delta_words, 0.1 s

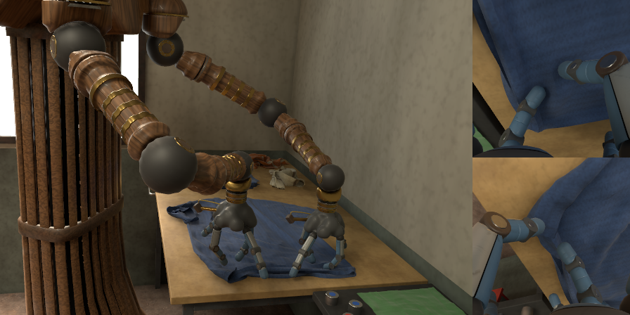R 28 624 1180, -1 100 0, 80 1 60, 31, tips 0 -25 179, 146 0 158, 0 25 179, -145 0 157. L 309 668 1264, 0 100 1, -72 0 69, 31, tips 0 26 176, 143 0 160, 0 -25 176, -143 0 160. Base. Camera 1484, 2 26 97, 100 -7 0

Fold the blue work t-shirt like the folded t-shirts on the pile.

R right 9 down 5 away 2 tipaway 0 close 1t500500500i500500500m500500500r500500500 L left 1 down 4 tipaway 0 open 10t500505502i500500500m500495502r500500500 B500500500
